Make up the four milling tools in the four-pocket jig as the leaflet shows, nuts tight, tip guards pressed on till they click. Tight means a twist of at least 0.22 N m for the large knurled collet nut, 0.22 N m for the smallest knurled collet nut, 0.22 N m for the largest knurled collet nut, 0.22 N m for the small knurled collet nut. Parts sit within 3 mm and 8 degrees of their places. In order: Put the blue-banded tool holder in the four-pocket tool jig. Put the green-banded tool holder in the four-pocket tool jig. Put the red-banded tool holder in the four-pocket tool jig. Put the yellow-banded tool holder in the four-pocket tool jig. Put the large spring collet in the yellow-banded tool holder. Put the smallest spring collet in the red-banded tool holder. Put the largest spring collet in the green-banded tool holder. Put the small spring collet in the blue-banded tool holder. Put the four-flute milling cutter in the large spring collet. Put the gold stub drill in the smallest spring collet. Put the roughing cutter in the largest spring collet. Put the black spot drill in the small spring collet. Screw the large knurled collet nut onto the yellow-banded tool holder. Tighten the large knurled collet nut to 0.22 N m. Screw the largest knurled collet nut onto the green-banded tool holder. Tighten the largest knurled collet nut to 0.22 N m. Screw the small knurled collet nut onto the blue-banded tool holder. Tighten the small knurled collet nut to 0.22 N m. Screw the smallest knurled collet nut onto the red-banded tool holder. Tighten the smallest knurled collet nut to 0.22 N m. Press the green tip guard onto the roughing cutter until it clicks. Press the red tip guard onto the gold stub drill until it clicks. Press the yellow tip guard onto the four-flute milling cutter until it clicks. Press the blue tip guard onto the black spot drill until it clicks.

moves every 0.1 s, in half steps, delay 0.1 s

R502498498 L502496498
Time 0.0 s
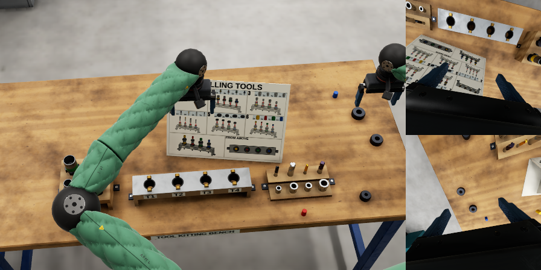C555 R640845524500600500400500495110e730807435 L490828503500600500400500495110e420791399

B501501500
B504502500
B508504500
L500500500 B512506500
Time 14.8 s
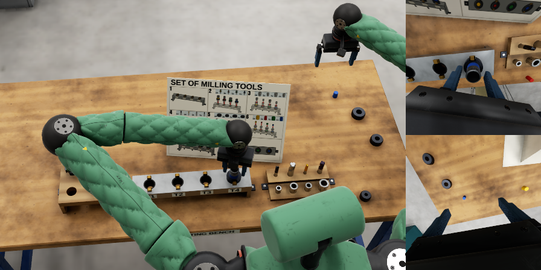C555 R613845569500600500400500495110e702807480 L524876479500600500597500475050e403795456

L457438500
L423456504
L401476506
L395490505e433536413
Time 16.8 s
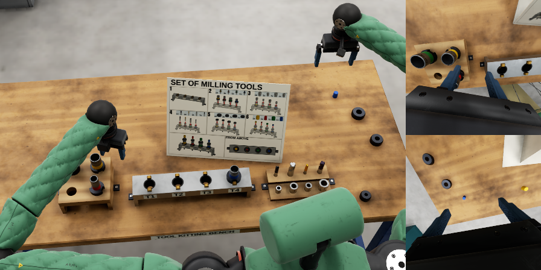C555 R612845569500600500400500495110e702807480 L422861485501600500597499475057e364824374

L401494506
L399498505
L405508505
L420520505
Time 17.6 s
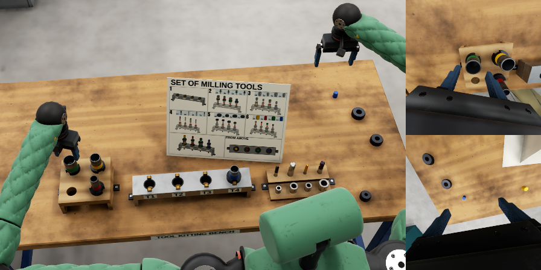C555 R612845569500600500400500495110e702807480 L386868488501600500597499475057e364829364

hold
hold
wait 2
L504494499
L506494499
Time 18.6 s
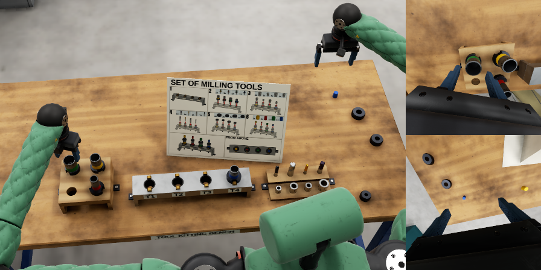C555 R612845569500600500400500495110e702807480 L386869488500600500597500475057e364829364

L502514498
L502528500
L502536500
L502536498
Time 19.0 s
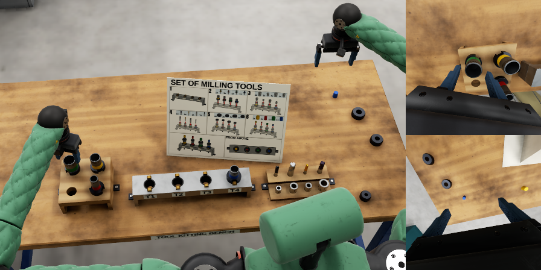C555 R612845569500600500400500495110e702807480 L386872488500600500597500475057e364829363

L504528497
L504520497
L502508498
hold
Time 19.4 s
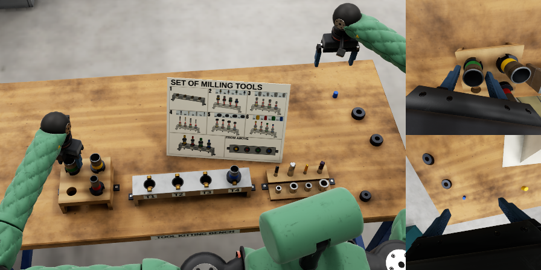C555 R612845569500600500400500495110e702807480 L386879488500600500597500475057e364830363

hold
L502496498500500500460
L502496498500500500460
L502496498500500500460
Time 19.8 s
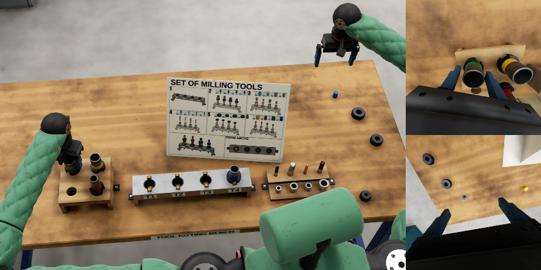C555 R612845569500600500400500495110e702807480 L386880488500600500597500475045e364830363

L502496498500500500460
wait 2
L502482500
L502458500500498500500
L504426497500494500500
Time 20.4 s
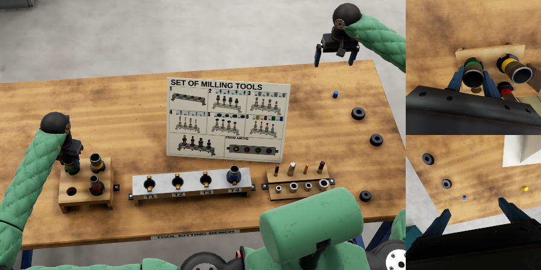C555 R612845569500600500400500495110e702807480 L386878488500600500597500475040e364830363

L504400497500490502500
L507384497500488502500
L516384497500488500500
L532396496502486500500
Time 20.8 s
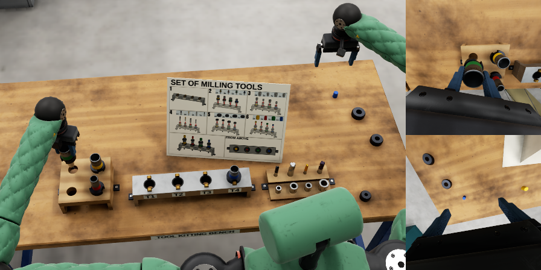C555 R612844569500600500400500495110e702807480 L387858487500600500599500483040e364828365

L558416493500486500500
L582438491500488500500
L598460490500488500500
Re487504508 L606478488500486500500e503476536
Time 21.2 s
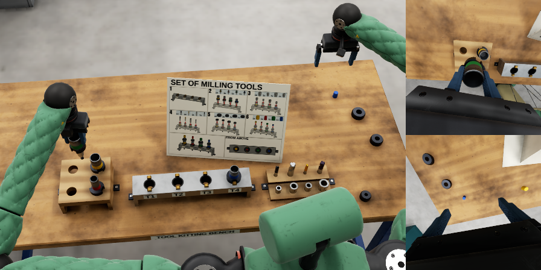C555 R612845569500600500400500495110e702807480 L400843486500600500600500493040e364825370

L608492488500486500500e503474536
L619498486500486500500e504468542
L611500485500486502500
L607502486500486500500
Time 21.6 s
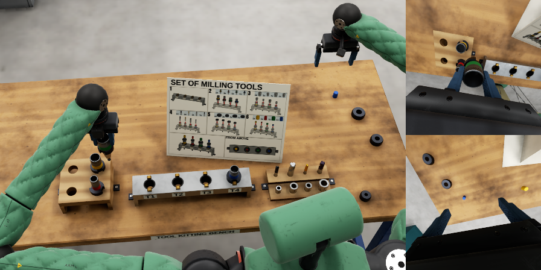C555 R612845569500600500400500495110e702807480 L424843484500600500600500503040e364820376

L605504487500488500500
L610504488500488500500
L608504488500486500500
L608502488500486500500e515460570
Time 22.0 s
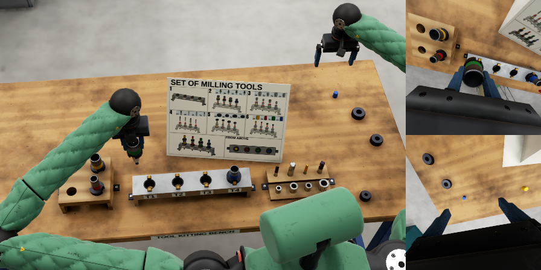C555 R612845569500600500400500495110e702807480 L446845482500600500599500513040e366815386

L607502486500488500500e520454574
L607502486500488500500e525454581
L607502486500486500500e530456586
L608502488500486500500e535454591
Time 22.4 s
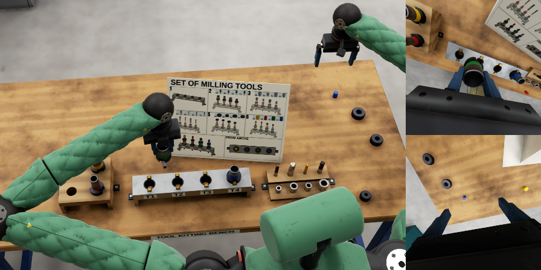C555 R612845569500600500400500495110e702807480 L470847479500600500597500523040e370806400

L606504488500488500500e542454594
L606512488500488500500e546454595
L599524488500486500500e550464594
L577544490500486500500e544484581
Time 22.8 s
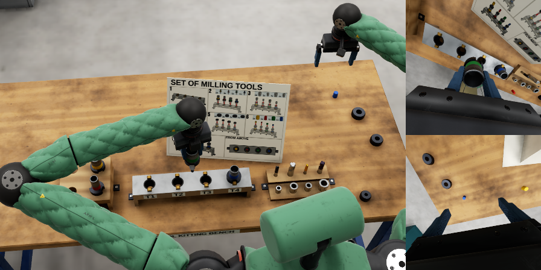C555 R612845569500600500400500495110e702807480 L492851477500600500595500532040e378796419

L543564492502488500500e527512556
L517574495502490500500e511524535
L504574497500490498500e507530525
L502564498500492498500e506528521
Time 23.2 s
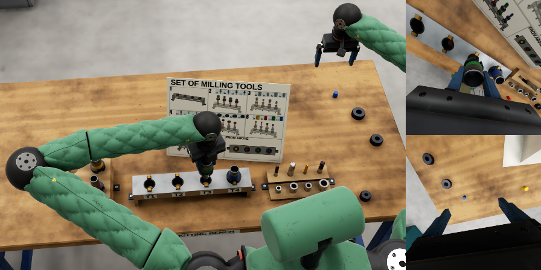C555 R613845569500600500400500495110e702807480 L500866476500600501591500540040e384796430

L502544498500496500500
L502522498
hold
hold
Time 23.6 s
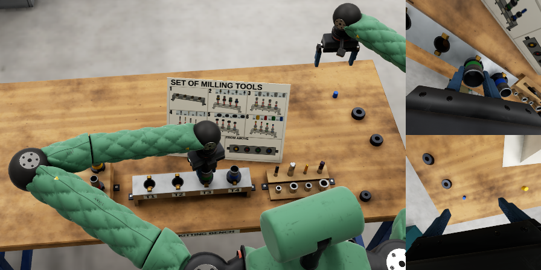C555 R612845569500600500400500495110e702807480 L500875476500600500590500543040e384801433

hold
L502496498
L500500498
L500504498
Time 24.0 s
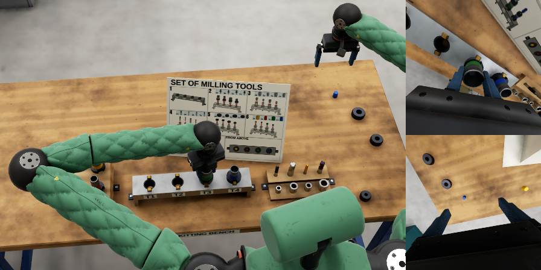C555 R613845569500600500400500495110e702807480 L500876476500600500590500543040e384801433

L502504498
L502502498
L502502498
L502504498
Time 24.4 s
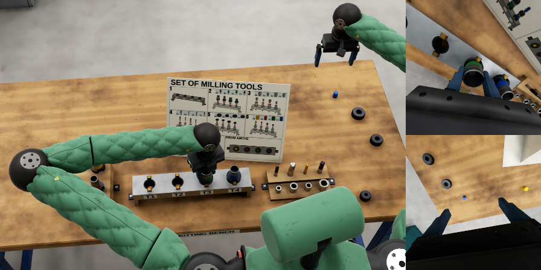C555 R612845569500600500400500495110e702807480 L500878476500600500590500543040e384802433

L502504498
L502494498
hold
hold
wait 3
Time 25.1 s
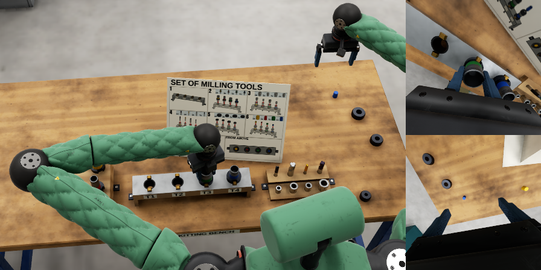C555 R612845569500600500400500495110e702807480 L500879476500600500590500543040e384802433

L502498498500500500515
hold
hold
hold
L500496498
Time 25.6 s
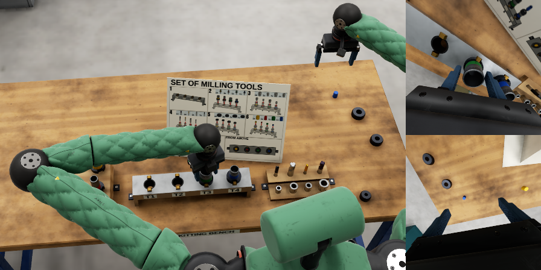C555 R613845569500600500400500495110e702807480 L500879476500600500590500543055e384803433

L500478498
L500454498500500500495
L493438497
L483430495500498500488
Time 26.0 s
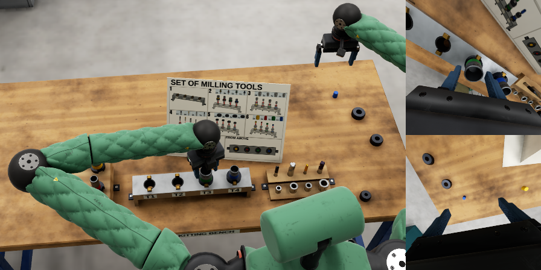C555 R612845569500600500400500495110e702807480 L500872476500600500590500543055e383801432

L456440494e477494451
L423458492500498500500e461512422
L402474490e454534407
L398488488500498500500e456546404
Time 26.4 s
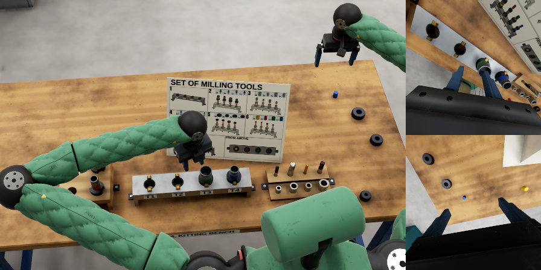C555 R613845569500600500400500495110e702807480 L487861475500600500590499544043e377800419

L396494489500496502500e462548405
L399494490e469550412
L401494490500498502500e476548415
L399494490e480546416
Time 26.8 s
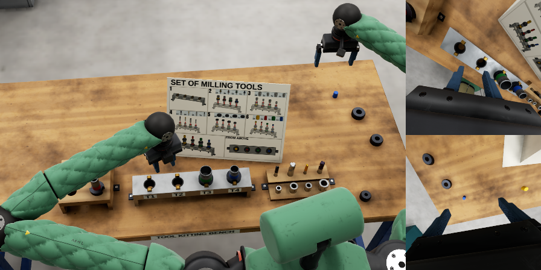C555 R612845569500600500400500495110e702807480 L464860473500600500589499546043e368812396

L398494488500498502500e487540421
L401492490498496500500e489540431
L399492490
L399494490500498502500
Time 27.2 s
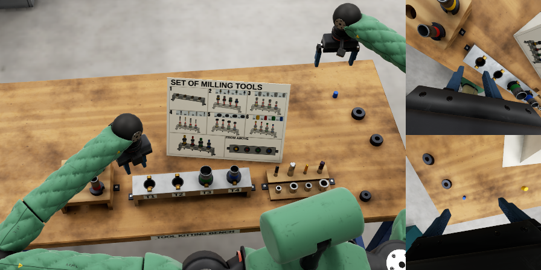C555 R612845569500600500400500495110e702807480 L442859471501600500588499548043e364822375

L401494490
L399496490500496502500
L407506491
L423520492500498502500e504524469
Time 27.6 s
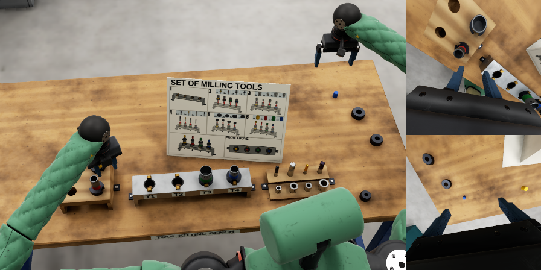C555 R612845569500600500400500495110e702807480 L419859469501600500587499549043e364831360

L448528493e502518479
L477528496e501506492
L494518499e498498502
L502504500e500498512
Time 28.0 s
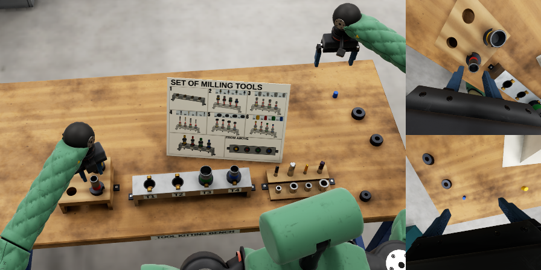C555 R612845569500600500400500495110e702807480 L409866468500600500587500550043e365836352

hold
hold
L501516496
L502532498
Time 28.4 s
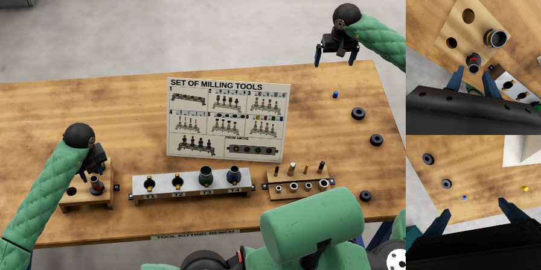C555 R612845569500600500400500495110e702807480 L409867468500600500587500550043e365836352

L502538498
L504534497
L504528497
L502520498
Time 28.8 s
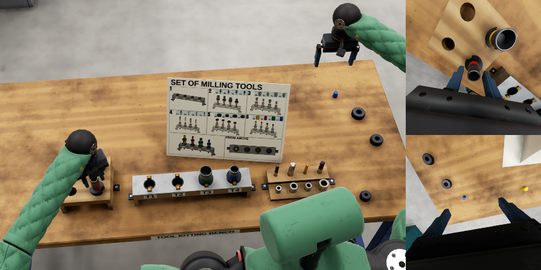C555 R612845569500600500400500495110e702807480 L409875468500600500587500550043e365837351

hold
L502500498
L502496500500500500460
L502496500500500500460
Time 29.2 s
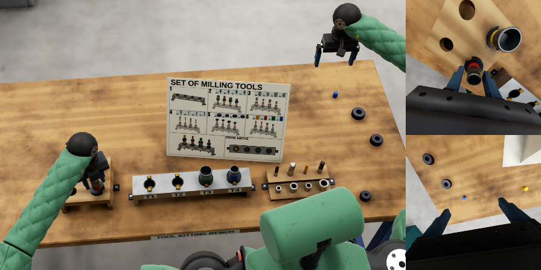C555 R612845569500600500400500495110e702807480 L409878468500600500587500550043e365837350

L502496498500500500460
hold
hold
L502496498500500500460
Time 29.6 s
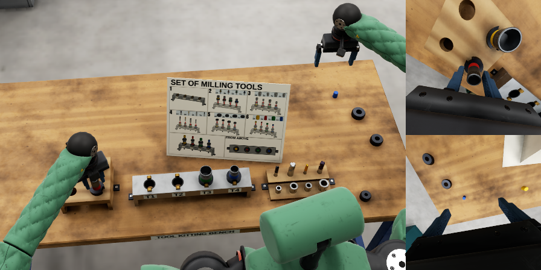C555 R612845569500600500400500495110e702807480 L409878468500600500587500550031e365837350

L502496500500500500474
hold
L502492498
L502468498502504500500
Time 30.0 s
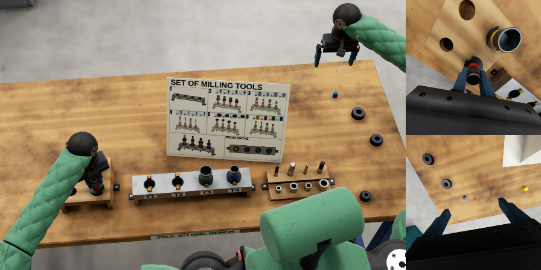C555 R612845569500600500400500495110e702807480 L409878468500600500587500550026e365837350

L504438497500512500500
L504410497500522500500
L506394499500530502500e494482534
L525400502500532502500e494480544
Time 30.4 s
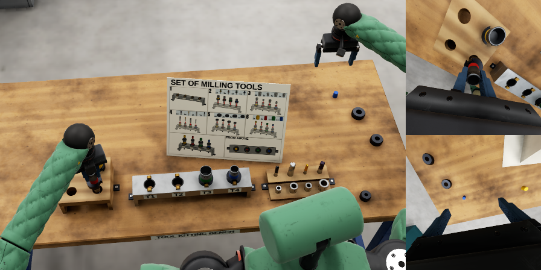C555 R612845569500600500400500495110e702807480 L409864468500600500592500539026e365835352

L547420503500532500500
L576446506502534500500
L601470508500536500500
L611482508500536500500
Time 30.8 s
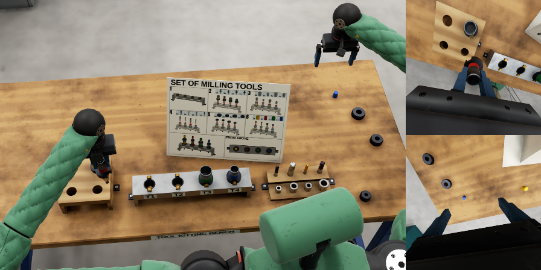C555 R612845569500600500400500495110e702807480 L422850469500600500599500515026e364831361

L614486509500538500500
L611488508500536500500
L609490508500536500500e511444592
L611490508500536500500e516438597
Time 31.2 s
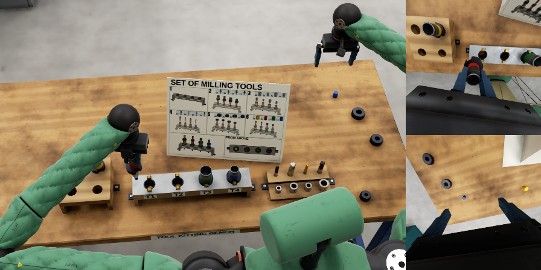C555 R612845569500600500400500495110e702807480 L446849472500600500599500487026e364821377

L611492506500536500500e521442600
L609502506500536500500e527444603
L599516506500536500500e528454596
L570540505502534500500e521478571
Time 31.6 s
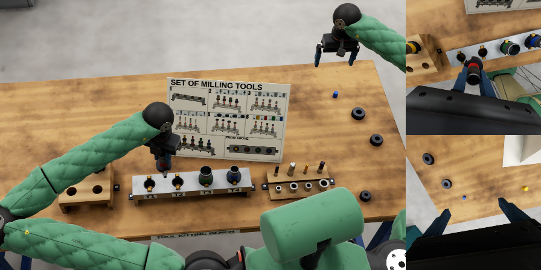C555 R612845569500600500400500495110e702807480 L469850474499600500592500460026e368809396

L539566501502530498500e512504543
L514576497500528498500e504520524
L502572498500526500500e501522516
L500556498500516500500e505518517
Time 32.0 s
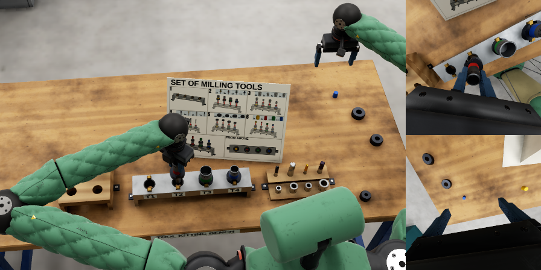C555 R612845569500600500400500495110e702807480 L476865474500600500580500440026e371808405

L502536498500508500500e503512514
L504516497e502502510
L502500498e504500509
hold
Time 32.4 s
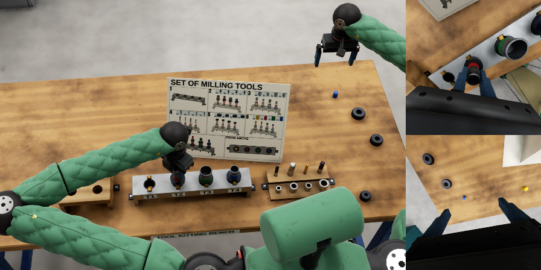C555 R612845569500600500400500495110e702807480 L477873474500600500576500435026e371811406

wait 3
L502494498
hold
L502494498
hold
hold
L502496498
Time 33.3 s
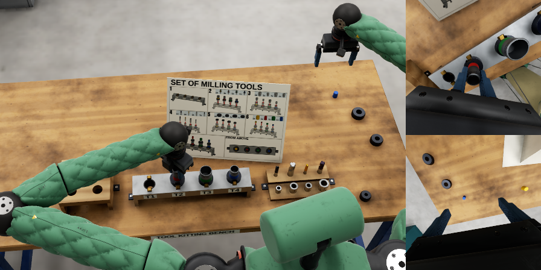C555 R612845569500600500400500495110e702807480 L476873474500600500576500436026e370811406

L502500498500502500500
L502502498
L502504498
L502504498
